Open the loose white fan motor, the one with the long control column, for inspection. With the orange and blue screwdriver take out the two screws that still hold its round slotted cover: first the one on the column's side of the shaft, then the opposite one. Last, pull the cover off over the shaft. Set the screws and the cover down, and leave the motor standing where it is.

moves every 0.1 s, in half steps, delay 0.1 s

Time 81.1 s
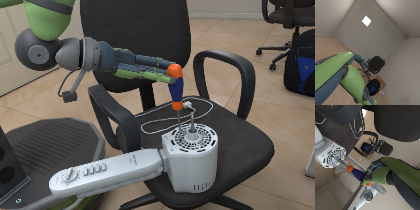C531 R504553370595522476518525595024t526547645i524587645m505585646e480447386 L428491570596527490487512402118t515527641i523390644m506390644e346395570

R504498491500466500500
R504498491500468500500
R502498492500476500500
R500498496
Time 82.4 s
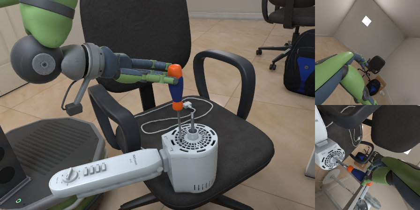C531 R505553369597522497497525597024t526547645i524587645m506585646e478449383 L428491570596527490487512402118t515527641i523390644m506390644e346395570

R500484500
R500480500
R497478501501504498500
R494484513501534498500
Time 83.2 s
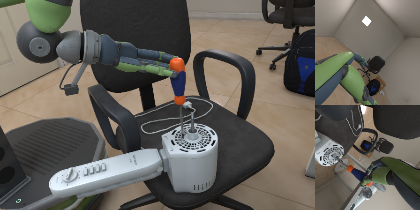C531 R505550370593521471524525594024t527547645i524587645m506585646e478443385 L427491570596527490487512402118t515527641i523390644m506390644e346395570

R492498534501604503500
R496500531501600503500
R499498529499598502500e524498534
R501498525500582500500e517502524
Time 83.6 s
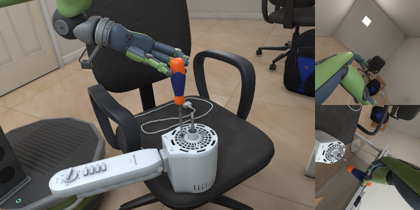C531 R503550373557522421575524561024t527547645i524587645m506585646e481440389 L428491570596527490487512402118t515527641i523390644m506390644e346395570

R498500517500550500500e511504514
R495502506500520500500
hold
hold
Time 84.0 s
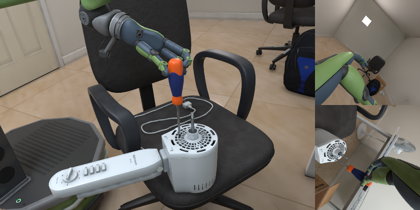C531 R501550375533522408589525538024t527547645i524587645m506585646e483440392 L428491570596527490487512402118t515527641i523390644m506390644e346395569

hold
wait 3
R499496497
hold
hold
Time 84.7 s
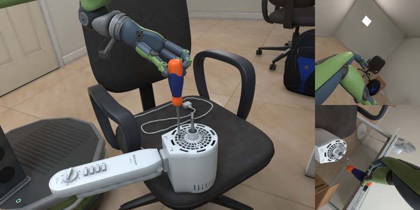C531 R501550375534522408589525538024t527547645i524587645m506585646e483441392 L428491570596527490487512402118t515527641i523390644m506390644e346395570

hold
R499498497502500501500
R499500497504498500500
R499502497
R496504498503496499500
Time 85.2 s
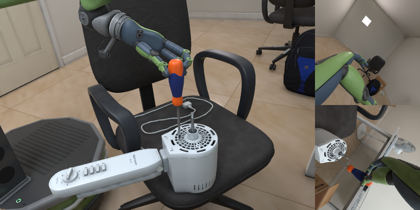C531 R501550375534522409589525539024t527547645i524587645m506585646e483440392 L428491570596527490487512402118t515527641i523390644m506390644e346395570

R496506498500496500500
R496506498
hold
hold
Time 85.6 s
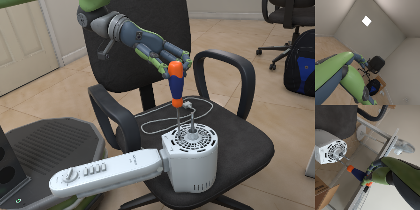C531 R501552374535523409588525541024t527547645i524587645m506585646e483441392 L428491570596527490487512402118t515527641i523390644m506390644e346395570

hold
R497498501
R497494501
hold
R499494502
R499498502
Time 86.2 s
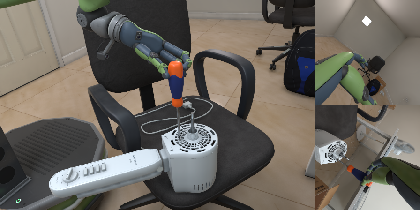C531 R501551375536523409588525541024t527547645i524587645m506585646e483441392 L428492570596527490487512402118t515527641i523390644m506390644e346395570

R499502502
R497506501500498500500
R496506498500496500500
R495506497500488500500
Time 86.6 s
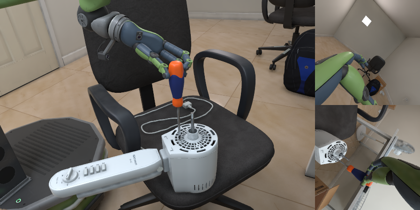C531 R501552375536523409588525541024t527547645i524587645m506585646e483441392 L428491570596527490487512402118t515527641i523390644m506390644e346395570

R492508494500482500500
R490508493502476501500e491510487
R489510490502472501500e490510484
R490510488501466503500e486512482
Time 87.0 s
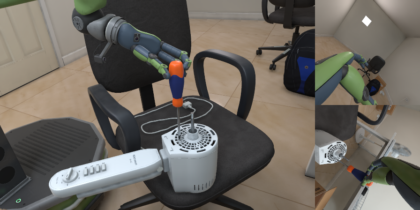C531 R502552375542522412585524546024t526547645i523587645m505585646e483442391 L427491570596527490487512402118t515527641i523390644m506390644e346395570

R491512487501460503500
R491512487500456504500
R491510487500458504500
R492510489500468504500
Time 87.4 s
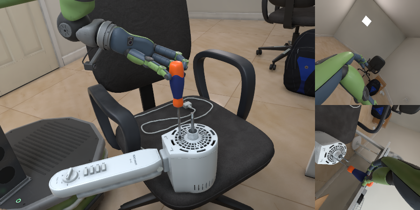C531 R502552373560522423574523564024t524547645i523587645m505585646e481443389 L427492570596527490487512402118t515527641i523390644m506390644e346395569

hold
hold
hold
hold
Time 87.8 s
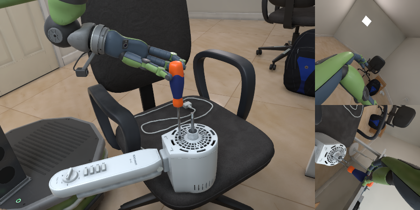C531 R502552372569523432564523573024t524547645i523587645m505585646e480443388 L427491570596527490487512402118t515527641i523390644m506390644e346395569

R496508500498500504500
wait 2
R498498499
R501488498
R502484501498512504500
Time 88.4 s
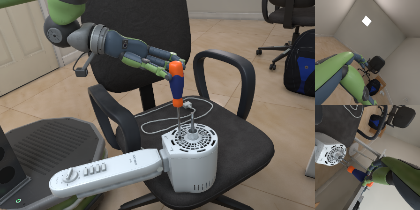C531 R502552372569523432564524573023t524547645i523587645m505585646e480443388 L427491570596527490487512402118t515527641i523390644m506390644e346395569

R502486505499520502500
R500490504500514500500
R497496501500502500500
R497500496500494500500
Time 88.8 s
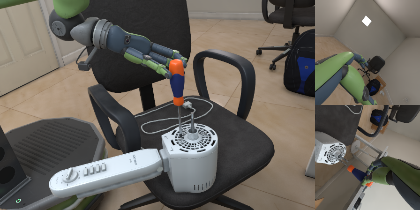C531 R502551373564523427569525568023t526548645i524587645m506584646e481440389 L428491570596527490487512402118t515527641i523390644m506390644e346395569

R497504496500492500500
R498504499
R498506499
hold
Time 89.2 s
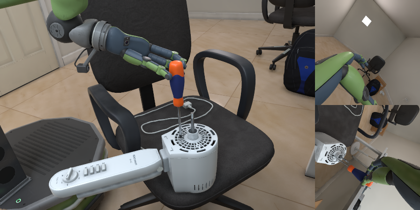C531 R502552372567523429566525571023t526548645i524587645m506584646e481441389 L428491570596527490487512402118t515527641i523390644m506390644e346395569

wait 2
R496496500
R497492501
R497492501499500502500
R501494503496500503500
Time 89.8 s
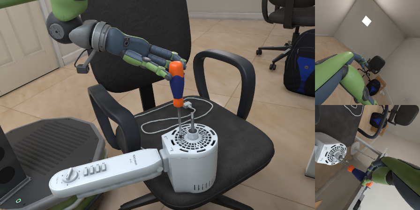C531 R502552372567523429566525571023t526548645i524587645m506584646e481441389 L428491570596527490487512402118t515527641i523390644m506390644e346395570

R499498502
R500502500
R498506499499498502500
R496506498500494500500
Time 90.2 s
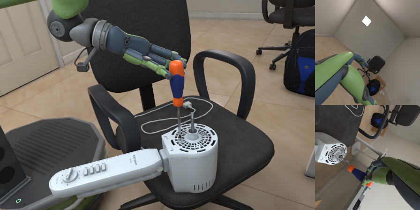C531 R502551373566523429566526570023t526548645i524587645m506584646e482440390 L428491570596527490487512402118t515527641i523390644m506390644e346395569

R495506496500488500500
R495508493500482500500e493510488
R493508492499476502500
R494510490501472503500
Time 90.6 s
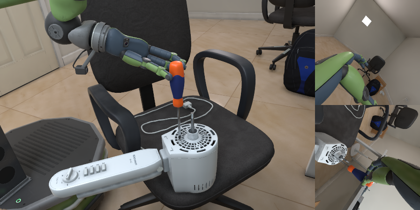C531 R502552372570523432562526574023t525547645i523587645m505584646e481441389 L427491570596527490487512402118t515527641i523390644m506390644e346395570

R495510488501466503500
R495512487501460503500
R496512485499456502500
R496510485498458504500
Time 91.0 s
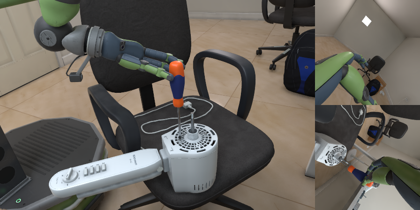C531 R503552371581523445549526583023t524547645i523587645m505584646e480442387 L427491570596527490487512402118t515527641i523390644m506390644e346395569

R496510489498468504500
hold
hold
hold
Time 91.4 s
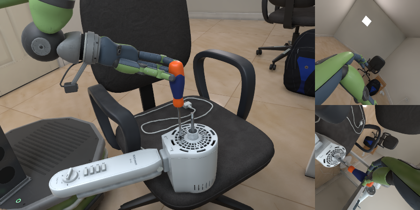C531 R503552371590522462533525591023t524547645i523587645m505584646e479444386 L427491570596527490487512402118t515527641i523390644m506390644e346395569

hold
R499498502
R501488503498502504500
R502486505498508504500
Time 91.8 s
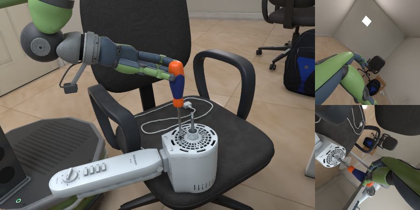C531 R504552371590523463532526591023t524548645i523587645m505584646e479444386 L427491570596527490487512402118t515527641i523390644m506390644e346395569

R500486504499514502500
R498490504498508499500
R496496500500498500500
R497502496500492500500
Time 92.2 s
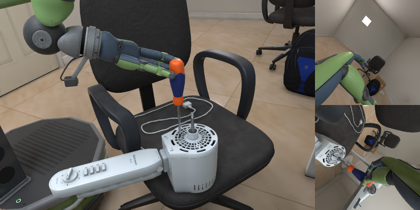C531 R504551371588523458536527589023t526548645i524587645m506584646e480441387 L428491570596527490487512402118t515527641i523390644m506390644e346395569

R499504497500490500500
R498506499
R498506499
hold
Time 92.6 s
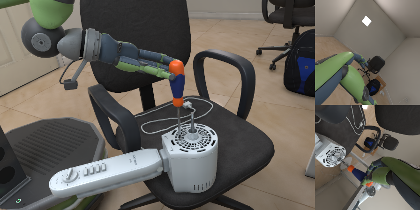C531 R504552371589524462532527591023t526548645i524587645m506584646e480442387 L428491570596527490487512402118t515527641i523390644m506390644e346395569

hold
hold
R497496501
R497494501
R497492501497500501500
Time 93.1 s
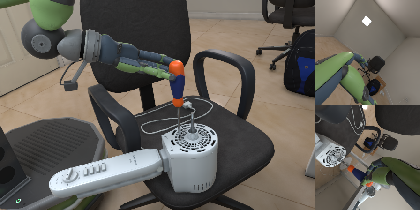C531 R504552371590523462531527591023t526548645i524587645m506584646e480443387 L428491570596527490487512402118t515527641i523390644m506390644e346395569

R499494502496500500500
R497498501
R497502501
R496504500
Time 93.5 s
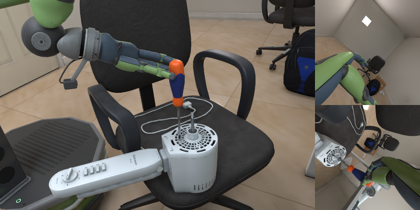C531 R504551371590523462531528591023t526548645i524587645m506584646e480442387 L428491570596527490487512402118t515527641i523390644m506390644e346395569

R497504501
hold
hold
hold
R498498499
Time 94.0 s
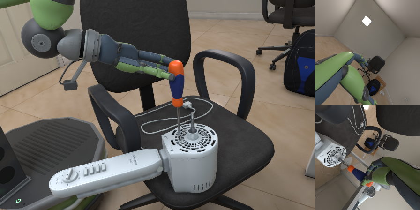C531 R504552371590523462531528591023t526548645i524587645m506584646e480443387 L427491570596527490487512402118t515527641i523390644m506390644e346395569

R498494499
hold
R501494498502500501500
R501498498
R498502499
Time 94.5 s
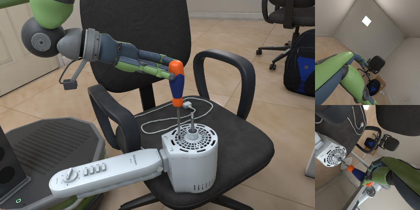C531 R504551371590523462531528591023t526548645i524587645m506584646e480442387 L428491570596527490487512402118t515527641i523390644m506390644e346395569

hold
R496504500
hold
hold
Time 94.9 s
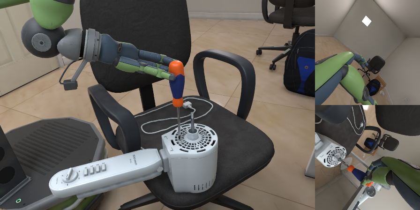C531 R504552371590523462531528591023t526548645i524587645m506584646e480442387 L427491570596527490487512402118t515527641i523390644m506390644e346395569

hold
R498498499
R498494499
R500492500
R502494501
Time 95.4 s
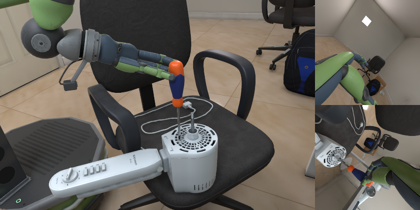C531 R504552371590523462531527591023t526548645i524587645m506584646e480442387 L427491570596527490487512402118t515527641i523390644m506390644e346395569

R502498501
R500502500
R498504499
hold
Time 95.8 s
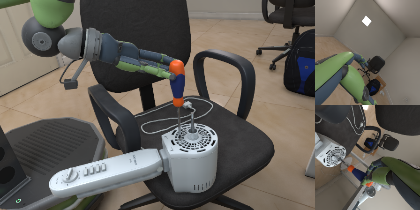C531 R504551371589524462531528591023t526548645i524587645m506584646e480442387 L428491570596527490487512402118t515527641i523390644m506390644e346395569

R496502500
hold
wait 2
R496502498499498502500
R496504498499496502500
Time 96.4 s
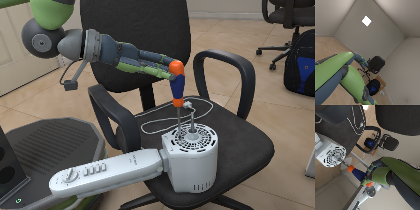C531 R504552371590523462531527591023t526548645i524587645m506584646e480443387 L427491570596527490487512402118t515527641i523390644m506390644e346395570

R495504496499490502500
R496506494500482500500
R495508491499476502500
R496510489499470502500
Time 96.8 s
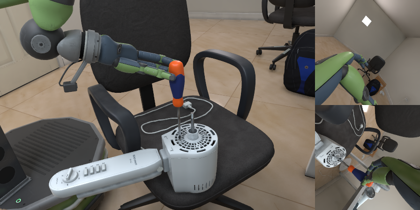C531 R504552371591523466527527592023t525548645i523587645m505584646e480443387 L427491570596527490487512402118t515527641i523390644m506390644e346395569

R498512490499466502500
R499512488499460502500
R500512487499458502500
R502510487498458504500
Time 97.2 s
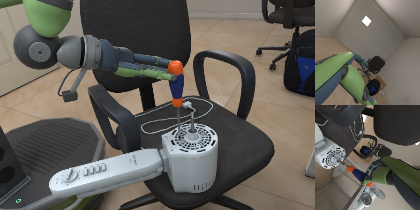C531 R504552370596523483511527596023t524547645i523587645m505584646e479446386 L427491570596527490487512402118t515527641i523390644m506390644e346395569

R501510489496468503500
hold
R496510498496492503500
hold
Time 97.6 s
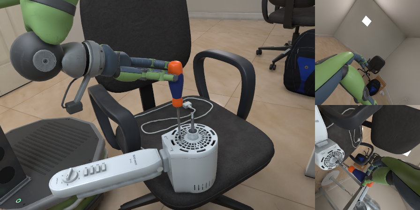C531 R505552370597523501493526596023t524548645i523587645m505584646e479449385 L427491570596527490487512402118t515527641i523390644m506390644e346395569

hold
hold
R499510497496490503500
R503510495496480503500e496514494
R504512491496468503500e489514486
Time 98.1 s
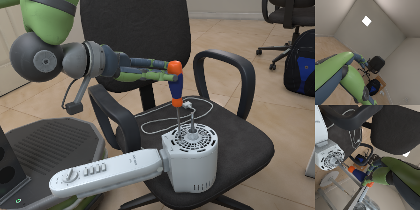C531 R505552370597523502491526596023t524548645i523587645m505584646e479449385 L427491570596527490487512402118t515527641i523390644m506390644e346395569

R505512489497460501500e482516478
R507512490497454501500e485522481
R507510490497454501500
R506510492495464502500
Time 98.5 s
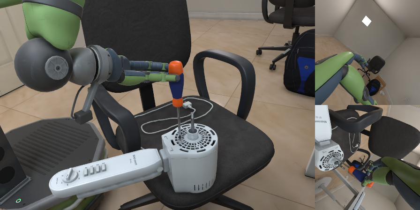C531 R506553369595523520474526593022t523548645i523587645m505583646e477451382 L427491570596527490487512402118t515527641i523390644m506390644e346395570

hold
hold
hold
hold
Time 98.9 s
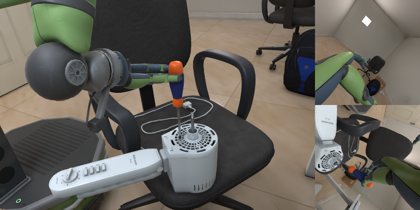C531 R507553369591523534460527588022t523548645i523587645m505583646e476453381 L427491570596527490487512402118t515527641i523390644m506390644e346395569

R496506503497502501500
R497502505497506501500
R496498507497512501500
R497494510497514501500
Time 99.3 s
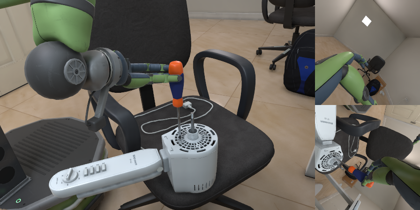C531 R507553369592523532462526589022t524548645i523587645m505583646e476453382 L427491570596527490487512402118t515527641i523390644m506390644e346395569

R498486508
R497480505497510501500
R492480507498530499500
R485484513498560499500
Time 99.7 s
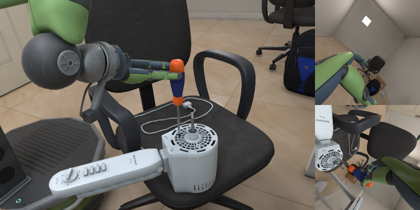C531 R507551370594524525468527591022t526548645i524588645m506583646e477449383 L428491569596527490487512402118t515527641i523390644m506390644e346395569

R481490522500590500500
R480494528500608500500
R481498531502612501500
R484498532501610503500
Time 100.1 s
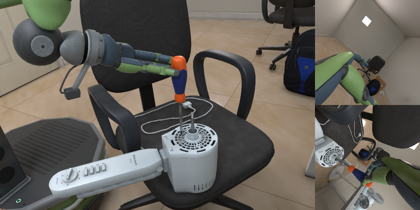C531 R506549370595523479514528595022t526548645i524588645m506583646e477441384 L427491570596527490487512402118t515527641i523390644m506390644e346395569

R487500531501606503500e508478515
R491498531499602502500e512488517
R495498529499598502500e516498521
R500498527500596500500e523504527
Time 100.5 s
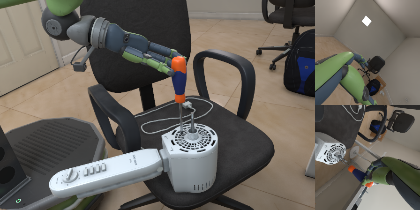C531 R503550373568524431564528572022t526548645i524587645m506583646e478436386 L428491570596527490487512402118t515527641i523390644m506390644e346395569

R503498526500594500500e528506534
R508498524500594500500e527512536
R511500523500594500500e529510536
R516504521500596500500e525518530
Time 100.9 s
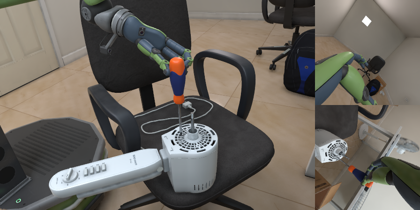C531 R502550375525524406591528531022t526548645i524588645m506583646e482437391 L428491570596527490487512402118t515527641i523390644m506390644e346395570

R514506518501580498500
R509508513
R502508505501524498500
R499508502
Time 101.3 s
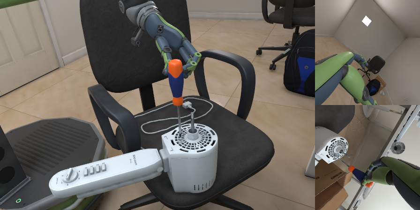C531 R502551378487524404596528494022t526548645i524588645m506583646e485440395 L428491570596527490487512402118t515527641i523390644m506390644e346395569

hold
hold
R498500499
hold
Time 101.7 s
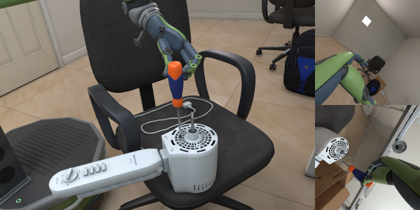C531 R502552378485524404596528492022t526548645i524588645m506583646e486441395 L428491570596527490487512402118t515527641i523390644m506390644e346395569

hold
hold
hold
hold
R496500500
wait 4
R498494499
R498490499
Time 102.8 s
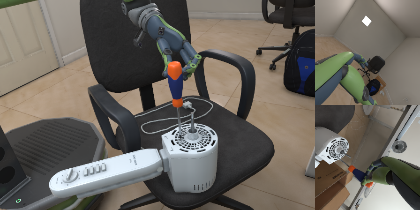C531 R501552378485524404596527492022t526548645i524587645m506583646e486442395 L428491570596527490487512402118t515527641i523390644m506390644e346395569

R501490498498500504500
R503492499497500505500
R503498499497500505500
R502502501
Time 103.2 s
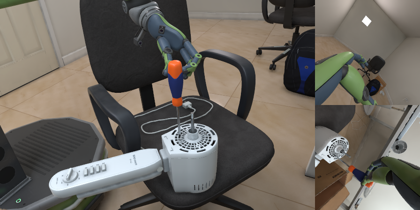C531 R502551378484523404595529492022t526548645i524588645m506583646e486441396 L428491570596527490487512402118t515527641i523390644m506390644e346395569

R500506500499500502500
R499506502
R497504501
hold
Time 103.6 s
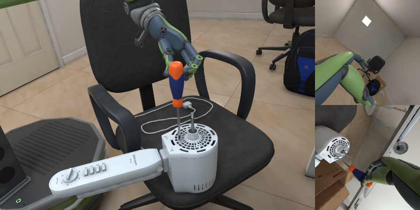C531 R502552378484522404595530491022t526548645i524587645m506583646e486441396 L428491570596527490487512402118t515527641i523390644m506390644e346395569

hold
hold
R496498498
R496494498
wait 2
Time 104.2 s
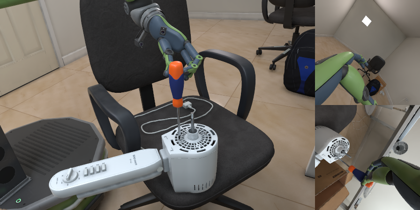C531 R502552378484522404595530491022t526548645i524588645m506583646e486442397 L428492570596527490487512402118t515527641i523390644m506390644e346395569

R498498499
R498502499
R497504501500498500500
R496506503500494500500e498514495
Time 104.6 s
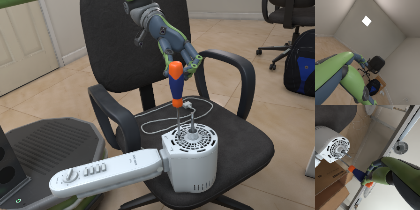C531 R502552378484522404595531491022t526548645i524588645m506583646e486441397 L428491570596527490487512402118t515527641i523390644m506390644e346395569

R495506502500488500500
R491508500500482500500
R487510498500476500500
R485512499502470501500
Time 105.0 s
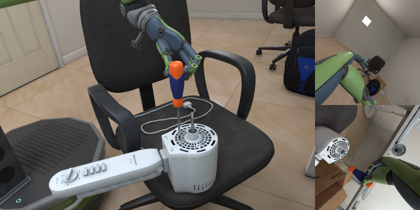C531 R502552378490522403595530497022t525548645i523587645m506583646e486442396 L427491570596527490487512402118t515527641i523390644m506390644e346395570

R483514498501466503500
R482516496501458503500e495510488
R480516490501446503500e491508482
R477514484502432505500e485506477
